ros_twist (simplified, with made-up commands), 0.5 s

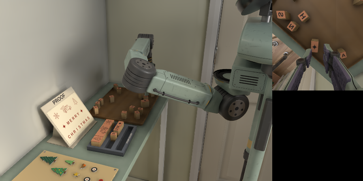R 626 -148 87, 0 1 -100, 79 -62 -1, 28. Base. Camera 170 936 633, 38 -82 -42, -91 -42 0

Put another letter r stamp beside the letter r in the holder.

twist: {linear: {x: 0.001, y: -0.096, z: -0.039}, angular: {x: -0.01, y: 0.00, z: -0.23}}
gripper: {position: 0.028}
cmd_vel: {linear: {x: 0.000, y: 0.000}, angular: {z: 0.000}}
